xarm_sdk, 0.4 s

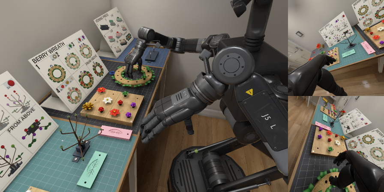R 490 -245 95, -1 0 -100, 72 69 -1, 42, tips 15 19 124, 23 75 125, 6 76 125, -10 40 66, -21 39 60. L 401 337 272, 0 0 -100, -100 0 0, 96, tips 15 12 123, 21 -106 124, 4 -106 125, -13 -107 122, -28 -104 102. Base. Camera 480 663 633, -4 -80 -61, -100 4 2
right.set_servo_cartesian([490.4, -244.5, 94.7, -179.7, -0.2, 133.9])
right.set_gripper_position(369)
right.move_thumb(15.4, 18.6, 124.2)
right.move_index(23.3, 75.1, 125.1)
right.move_middle(6.1, 75.5, 124.9)
right.move_ring(-10.2, 39.8, 66.0)
right.move_little(-21.2, 38.8, 59.8)
left.set_servo_cartesian([401.4, 336.9, 271.7, 179.9, 0.1, -90.0])
left.set_gripper_position(850)
left.move_thumb(15.1, 12.0, 123.1)
left.move_index(21.1, -105.7, 124.2)
left.move_middle(4.0, -106.2, 125.3)
left.move_ring(-12.5, -106.9, 121.5)
left.move_little(-28.1, -104.4, 102.2)
base.move(0.0, 0.0, 0.0)

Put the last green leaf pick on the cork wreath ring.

right.set_servo_cartesian([531.9, -157.6, 89.5, -180.0, 0.0, 139.5])
right.set_gripper_position(370)
right.move_thumb(15.7, 18.2, 124.9)
right.move_index(23.3, 75.2, 125.1)
right.move_middle(6.1, 75.6, 124.8)
right.move_ring(-10.3, 39.8, 65.7)
right.move_little(-20.9, 38.7, 59.9)
left.set_servo_cartesian([401.8, 337.7, 270.9, 179.9, 0.1, -90.0])
base.move(-0.1, 0.0, 0.0)
